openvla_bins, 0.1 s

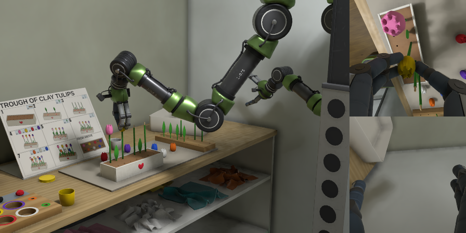R 354 -133 2253, -60 -7 80, -8 -99 -14, 126, tips 0 -75 146, 12 74 147, -12 74 147. L -195 32 1683, 7 98 17, -48 -12 87, 15, tips 0 17 143, 12 -15 146, -12 -16 146. Base. Camera 611, 0 -97 -23

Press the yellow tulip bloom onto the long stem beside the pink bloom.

128 128 128 128 128 128 255 128 128 128 128 128 128 128 128 128 128 129 129 124 129 125 1 128 128 128 128 128 128 128 128 128 128 128 128
